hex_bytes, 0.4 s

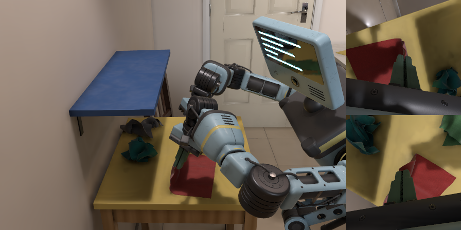R 25 595 1095, -36 93 1, 84 32 45, 2. L -9 611 898, -37 93 2, -77 -31 55, 2. Base. Camera 715, -2 44 90, 100 5 0

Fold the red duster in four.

6A89D17E77547AC814F9872B6317DE8A47927F7F89800800800
